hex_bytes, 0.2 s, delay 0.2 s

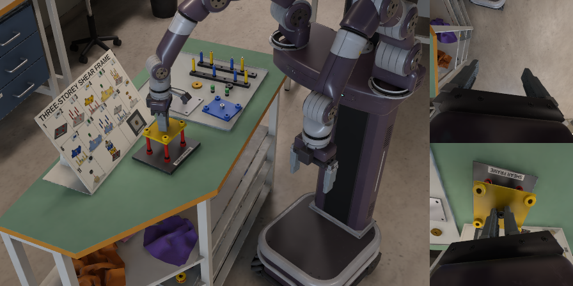R -190 1132 1426, 0 100 0, -16 0 -99, 16. L 228 996 1031, 0 100 0, 71 0 -70, 94. Base. Camera 2031, -1 65 76, 100 2 0

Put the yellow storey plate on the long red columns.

80B7FB7FD8008008008CB800800800800800800000800800800
